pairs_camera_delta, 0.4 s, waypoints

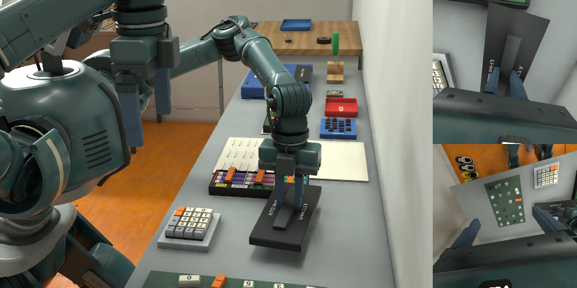R -90 -32 725, 4 92 39, 22 -39 89, 110. L 142 112 1036, 4 92 39, 94 9 -32, 23. Base. Camera 577, -4 -92 -39

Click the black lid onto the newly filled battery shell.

R: position x=+0 y=+0 z=+1 | L: position x=-21 y=-36 z=+41 rotation rx=+1.3 ry=+32.2 rz=+13.5 grip=-23 | base forward=+0 left=+0 turn_left=+0.0
